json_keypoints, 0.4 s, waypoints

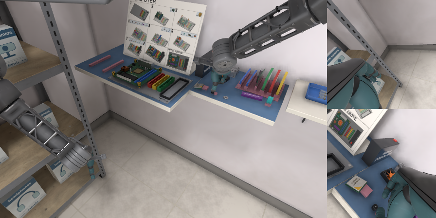R 334 -371 906, 0 0 -100, 98 -20 0, 11, tips 17 29 107, 17 65 108, 6 43 74, -10 40 66. L 75 111 632, -1 0 -100, -88 -48 1, 96, tips 15 12 123, 21 -106 124, 4 -106 125, -13 -107 122. Camera -371 -267 1364, 76 11 -64, 15 -99 0
{"right": {"points": [333.8, -371.3, 1026.3, 318.7, -368.4, 906.3, 348.9, -374.4, 906.3], "thumb": [17.0, 28.7, 106.6], "index": [17.4, 65.4, 108.0], "middle": [6.4, 43.4, 74.4], "ring": [-9.9, 39.7, 66.1]}, "left": {"points": [75.8, 111.1, 751.9, 23.8, 83.5, 632.3, 125.6, 139.1, 631.5], "thumb": [15.0, 12.0, 123.1], "index": [21.1, -105.7, 124.2], "middle": [4.0, -106.2, 125.3], "ring": [-12.6, -106.9, 121.5]}}

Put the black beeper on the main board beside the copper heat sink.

{"right": {"points": [333.8, -370.3, 1001.2, 318.7, -367.5, 881.2, 348.8, -373.5, 881.2], "thumb": [17.0, 28.6, 106.6], "index": [17.5, 66.3, 107.8], "middle": [5.7, 43.5, 74.2]}, "left": {"points": [75.9, 111.2, 751.9, 24.0, 83.6, 632.3, 125.8, 139.2, 631.5]}}
